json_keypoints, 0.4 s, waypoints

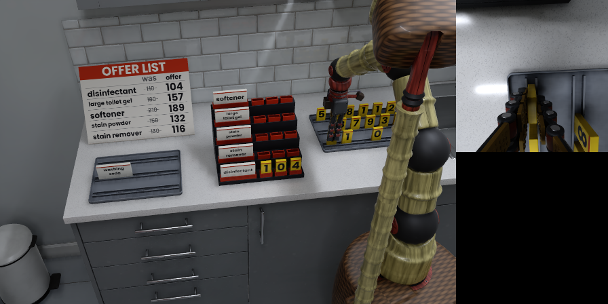R 571 -145 55, 1 0 -100, 94 -35 1, 11. Base. Camera -540 814 1142, 70 -33 -63, -45 -89 -3
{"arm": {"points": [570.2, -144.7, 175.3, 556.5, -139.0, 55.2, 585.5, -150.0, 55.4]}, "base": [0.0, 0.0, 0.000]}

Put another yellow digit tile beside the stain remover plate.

{"arm": {"points": [569.4, -142.2, 209.7, 561.1, -138.5, 89.7, 579.9, -145.6, 89.8]}}
